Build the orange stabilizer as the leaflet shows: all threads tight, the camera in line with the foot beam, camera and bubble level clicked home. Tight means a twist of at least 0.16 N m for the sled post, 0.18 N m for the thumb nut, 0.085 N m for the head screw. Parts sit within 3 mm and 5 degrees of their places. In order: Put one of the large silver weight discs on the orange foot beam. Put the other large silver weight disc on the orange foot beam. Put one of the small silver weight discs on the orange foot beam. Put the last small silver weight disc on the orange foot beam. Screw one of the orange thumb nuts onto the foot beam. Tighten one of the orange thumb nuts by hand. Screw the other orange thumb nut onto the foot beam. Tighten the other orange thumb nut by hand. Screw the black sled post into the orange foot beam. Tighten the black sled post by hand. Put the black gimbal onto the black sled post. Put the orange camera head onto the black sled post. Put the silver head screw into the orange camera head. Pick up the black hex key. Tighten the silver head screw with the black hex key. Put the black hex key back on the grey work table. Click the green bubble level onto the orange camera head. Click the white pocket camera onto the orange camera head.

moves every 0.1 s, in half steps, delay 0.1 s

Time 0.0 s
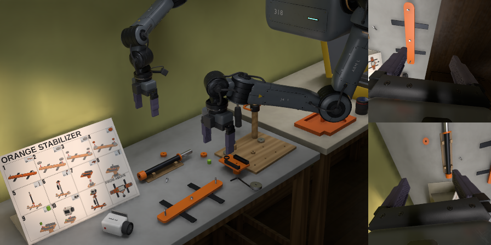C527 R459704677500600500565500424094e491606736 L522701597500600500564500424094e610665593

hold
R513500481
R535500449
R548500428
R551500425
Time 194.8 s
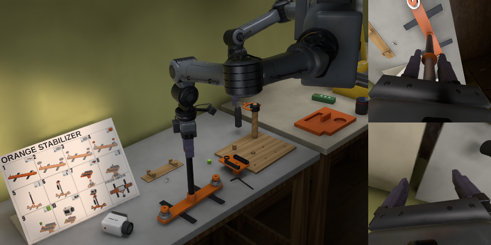C527 R554739765500600500470500405094e611648803 L497710605500600500513500401037e536621547

hold
L500500500500508500500
L500500500500546500500
L500500500500586500500
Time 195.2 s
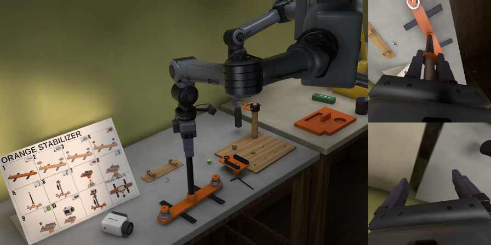C527 R554739765500600500470500405094e611648803 L497710605500600500505500400031e536621547

L500500500500602500500e499492504
L500500500500606500500
L500500500500608500500
L500500500500606500500e500494500
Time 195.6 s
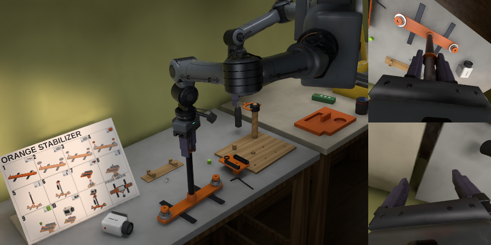C527 R554739765500600500470500405094e611648804 L497710605500600500433500426030e536620548

L500500500500606500500
L500500500500606500500
L500500500500606500500e500488502
L500500500500606500500
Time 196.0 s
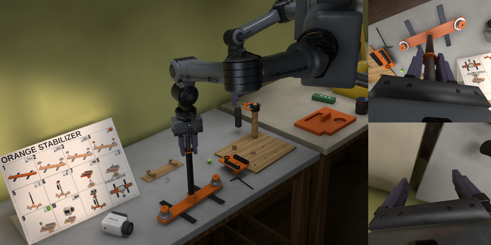C527 R554739765500600500470500405094e611648803 L497710605500600500400500499030e536618548

L500500500500606500500
L500500500500606500500
L500500500500606500500e500490502
L500500500500606500500
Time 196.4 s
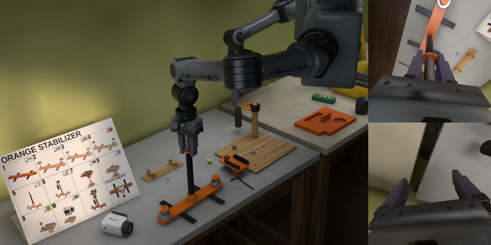C527 R554739765500600500470500405094e611648804 L497710605500600500431500572030e536617549

L500500500500606500500
L500500500500606500500e500492502
L500500500500606500500
L500500500500608500500
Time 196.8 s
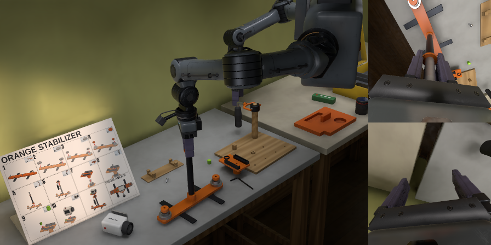C527 R554739765500600500470500405094e611648804 L497710605500600500516500599030e536615549

L500500500500608500500e500492502
L500500500500606500500
L498500500500606500500
L500500500500606500500
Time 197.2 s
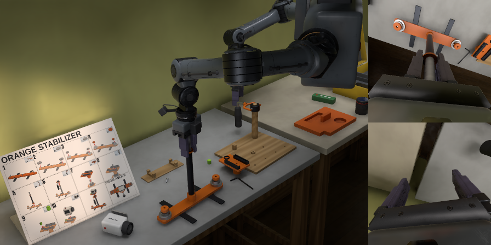C527 R554739765500600500470500405094e611648804 L497710605500600500578500563030e536614549

L500500500500606500500
L500500500500606500500
L500500500500606500500
L500500500500606500500
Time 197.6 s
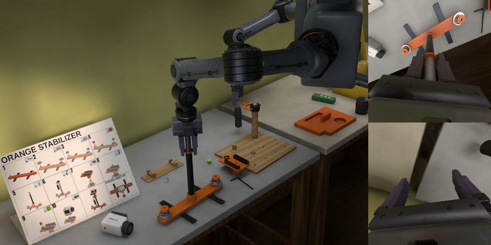C527 R554739765500600500470500405094e611648804 L497711605500600500599500486030e536614549

L500500500500606500500
L500500500500598500500e499486506
L500500500500560500500
L500500500500520500500
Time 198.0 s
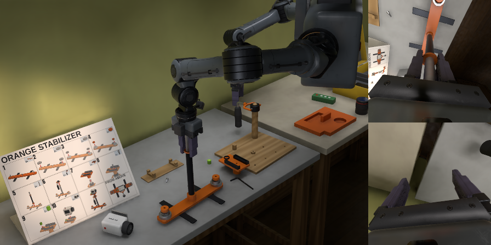C527 R554739765500600500470500405094e611648804 L497711605500600500563500423030e536612550

hold
hold
L500500500500500500510
L500500500500500500507
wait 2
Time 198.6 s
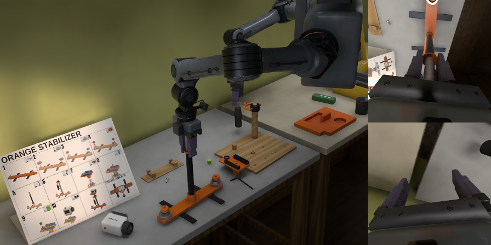C527 R554739765500600500470500405094e611648804 L497711605500600500560500420040e536612550

hold
hold
L500500500500492500500
L500500500500454500500
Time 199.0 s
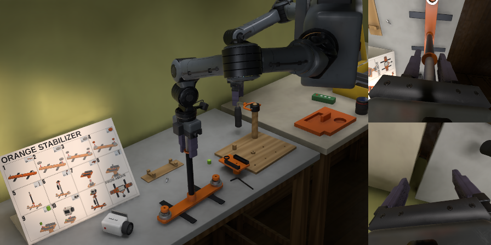C527 R554739765500600500470500405094e611648804 L497711605500600500566500425037e536612550

L500500500500414500500
L500500500500398500500
L500500500500394500500
L500500500500394500500e498502502
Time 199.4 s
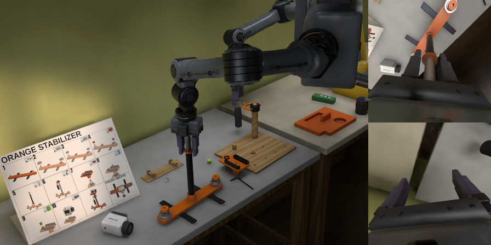C527 R554739765500600500470500405094e611648804 L497711605500600500599500484037e536615549

L500500500500394500500
L500500500500394500500
L500500500500394500500
L500500500500394500500
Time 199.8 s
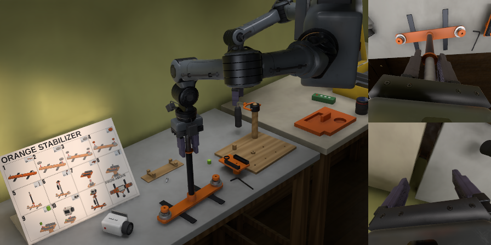C527 R554739765500600500470500405094e611648804 L497711605500600500579500561037e536616549

L500500500500394500500e500500500
L500500500500394500500
L500498500500394500500
L500500500500394500500
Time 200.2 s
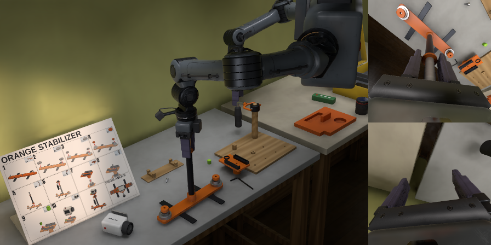C527 R554739765500600500470500405094e611648803 L497710605500600500509500600037e536617548

L500502500500394500500
L500500500500394500500e500502500
L500500500500394500500
L500500500500394500500
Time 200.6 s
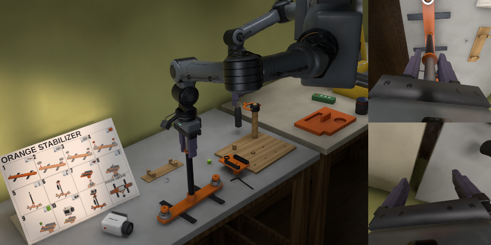C527 R554739765500600500470500405094e611648804 L497710605500600500433500574037e536619548

L500500500500394500500e500506498
L500500500500394500500
L500500500500394500500
L500500500500394500500e500502500
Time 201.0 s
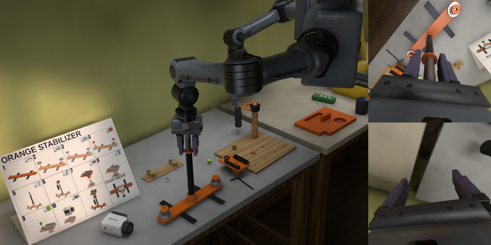C527 R554739765500600500470500405094e611648803 L497710605500600500400500501037e536621547

L500500500500394500500
L500500500500394500500
L500500500502394500500e502502498
L500500500502394500500
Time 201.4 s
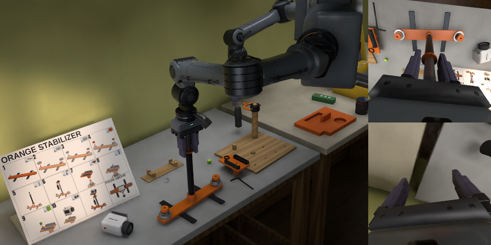C527 R554739765500600500470500405094e611648803 L497711605500600500431500428037e536621547

L500500500500394500500e500496500
L500500500500394500500e499490504
L500500502500402500500
L500500500500440500500
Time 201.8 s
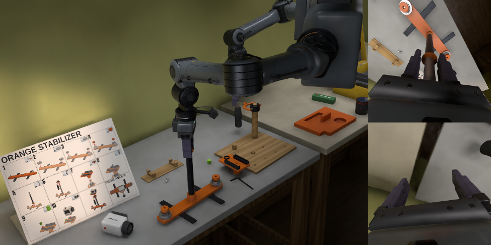C527 R554739765500600500470500405094e611648804 L497711605500600500509500400037e536621548

L500500500500480500500
hold
hold
L500500500500500500462
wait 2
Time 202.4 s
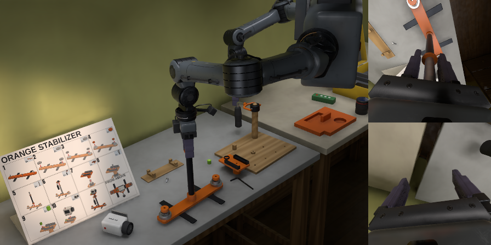C527 R554739765500600500470500405094e611648804 L497711605500600500513500401037e536621547

hold
hold
hold
L500500500500508500500
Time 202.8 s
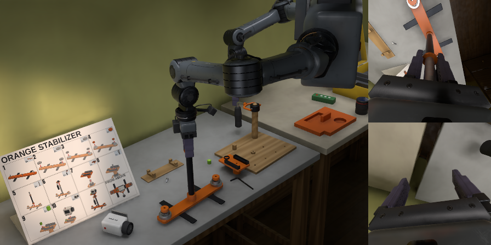C527 R554739765500600500470500405094e611648804 L497711605500600500513500401031e536621547

L500500500500546500500
L500500500500586500500e499492504
L500500500500604500500
L500500500500606500500
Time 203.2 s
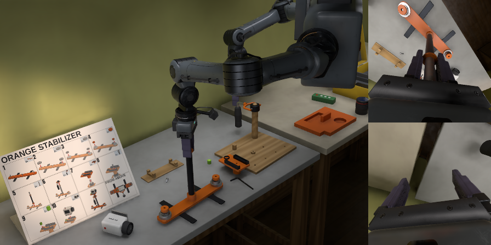C527 R554739765500600500470500405094e611648804 L497711605500600500458500409031e536620548

L500500500500606500500e499492504
L500500500500606500500
L500500500500606500500
L500500500500606500500e499492504
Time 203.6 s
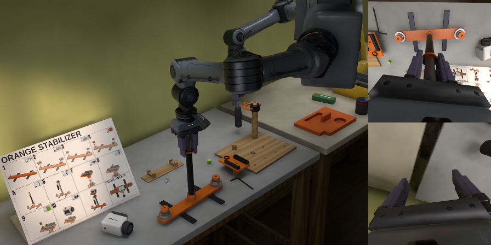C527 R554739765500600500470500405094e611648804 L497711605500600500405500468031e536619548

L500500500500606500500
L500500500500606500500
L500500500498606500500e498492502
L500500498498606500500
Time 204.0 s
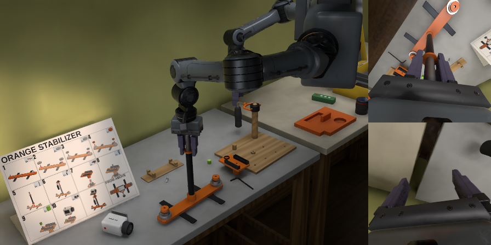C527 R554739765500600500470500405094e611648804 L497711605500600500412500548031e536617548

L500500498500608500500e499492504
L500500500500606500500
L500500500500606500500
L500500500500606500500e499486506
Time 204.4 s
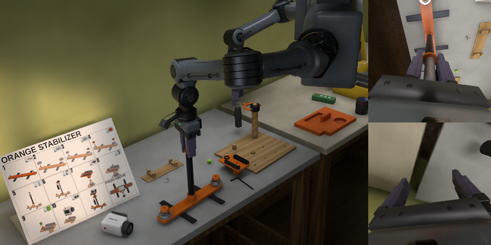C527 R554739765500600500470500405094e611648803 L497711605500600500486500599031e536616549

L500500500500606500500
L498500500500606500500
L498500500500606500500
L500500500500608500500e500506498
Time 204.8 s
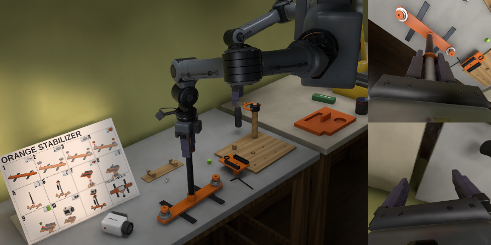C527 R554739765500600500470500405094e611648804 L497711605500600500554500584031e536614549

L500500500500606500500
L498500500500606500500
L498500500500606500500
L500500500500606502500
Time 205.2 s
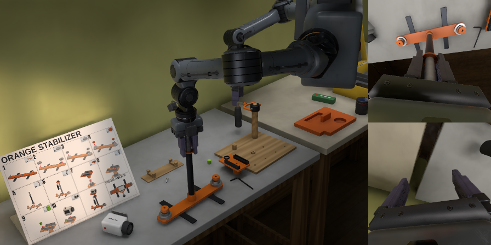C527 R554739765500600500470500405094e611648804 L497711605500600500599500517031e536614549

L500500500500606502500
L498500500500606500500
L500500500500606500500
L500500500500598500500
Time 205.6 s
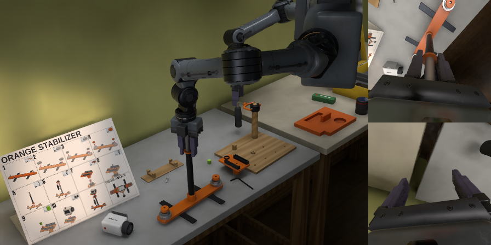C527 R554739765500600500470500405094e611648804 L497711605500600500580500440031e536614550

L500500500500562500500
hold
hold
hold
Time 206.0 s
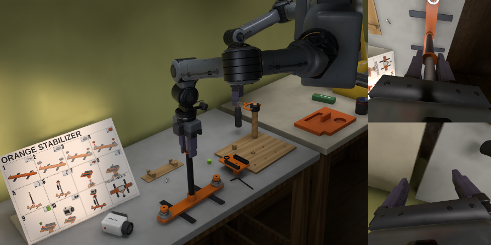C527 R554739765500600500470500405094e611648804 L497711605500600500561500421031e536614550

L500500500500502500510
L500500500500502500507
hold
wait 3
L500500500500486500500
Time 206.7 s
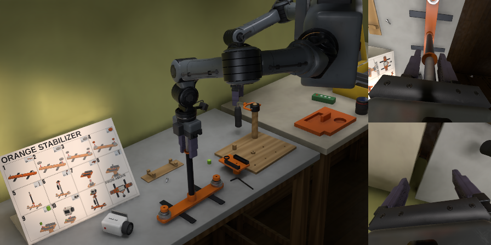C527 R554739765500600500470500405094e611648804 L497711605500600500561500421038e536614550

L500500500500458500500
L500500500500438500500
L500500500500434500500
L500500500500448500500
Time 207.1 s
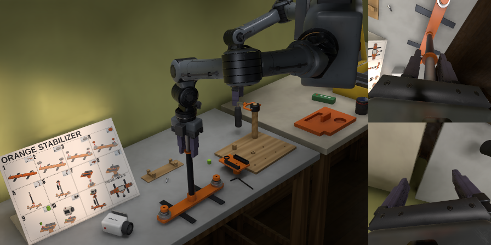C527 R554739765500600500470500405094e611648804 L497711605500600500587500452038e536615549

L500500500500476500500
hold
hold
L500500500500500500462
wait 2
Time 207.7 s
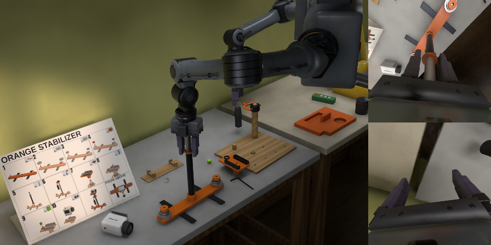C527 R554739765500600500470500405094e611648804 L497711605500600500592500461038e536616549

hold
L500500500500504500500
L500500500500520500500
L500500500500534500500e500492502
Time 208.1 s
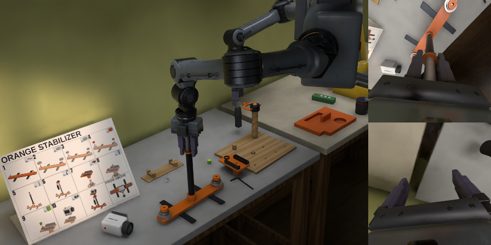C527 R554739765500600500470500405094e611648804 L497711605500600500591500459031e536616549

L500500500500528500500
hold
hold
hold
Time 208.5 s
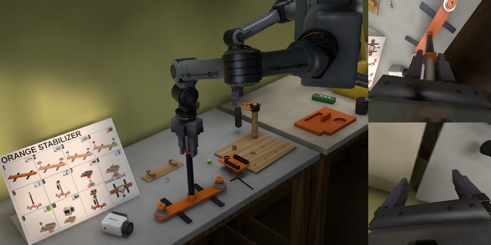C527 R554739765500600500470500405094e611648804 L497711605500600500585500447031e536615549

L500500500500502500510
hold
hold
hold
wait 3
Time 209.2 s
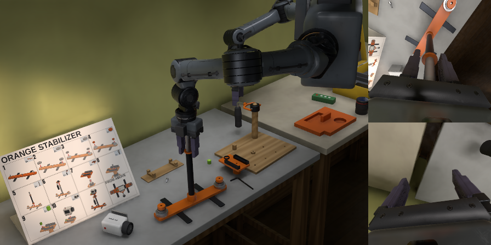C527 R554739765500600500470500405094e611648804 L497711605500600500584500446041e536615549

hold
L500462500
L500424500
L498412500
L503418507500502500508
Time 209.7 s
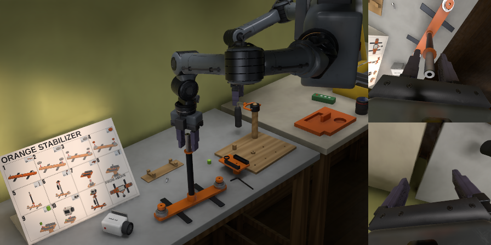C527 R554739765500600500470500405094e611648804 L497700605500600500584500446041e539611548

L523446534e499468514
L541478566500504498500
L553502588500506498500
L561514596500506500500
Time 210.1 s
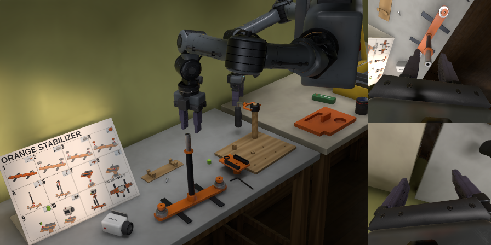C527 R554739765500600500470500405094e611648803 L503690615500600500583500444044e536605554

L563518598500506500500e459480565
L561520598502506500500e457482575
L561520598502506500500e457484583
L561518598502508500500e459488595
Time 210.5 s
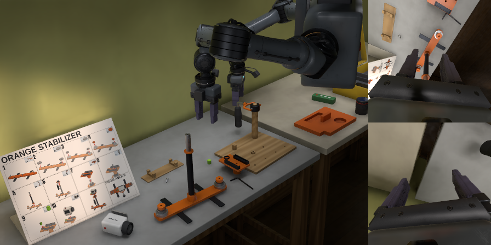C527 R554739765500600500470500405094e611648803 L518694637500600500580500440049e526601571

L561518598502508500500e464492602
L563520598500506498500
L561520598500506500500
L561518598502506500500
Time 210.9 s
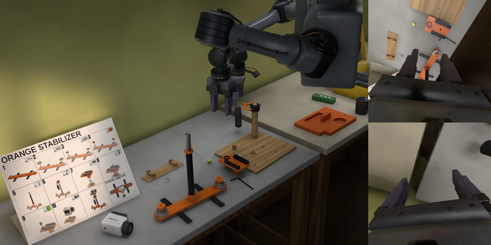C527 R554739765500600500470500405094e611648803 L532699659500600499577499436049e519600596

L561518596502506500500
L561518596502506500500
L561518598502508500500e512510618
L561518598500508500500e522508620
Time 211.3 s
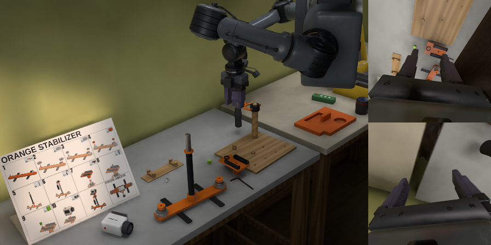C527 R554739765500600500470500405094e611648803 L546703680500600500574500432049e519603623

L561520598500506500500
L561520596502506500500
L561518596502506500500
L558516591500506500500
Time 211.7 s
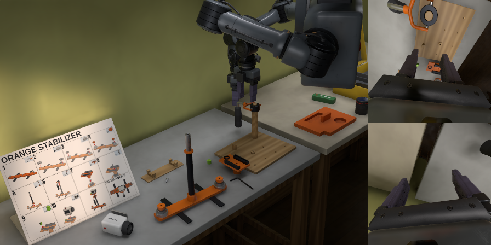C527 R554739765500600500470500405094e611648803 L560707702500600500570500428049e528607648

L537510556
hold
L498500498502500500500
hold
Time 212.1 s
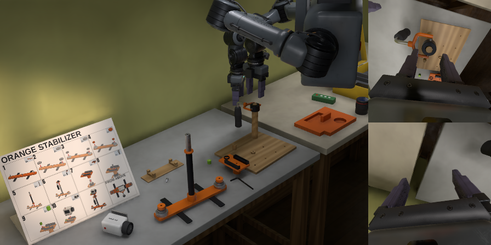C527 R554739765500600500470500405094e611648803 L567709712500600499568500427049e532609655

L500504500
L498530500
L498554498
L500552498
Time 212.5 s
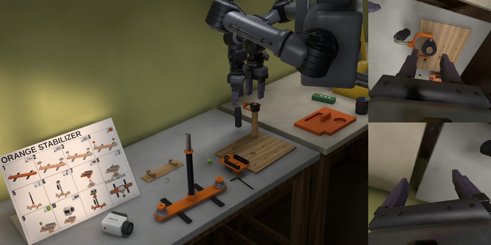C527 R554739765500600500470500405094e611648804 L566716712500600500568500427049e531613656

L500540500
L500528500
L500520500
L500510500
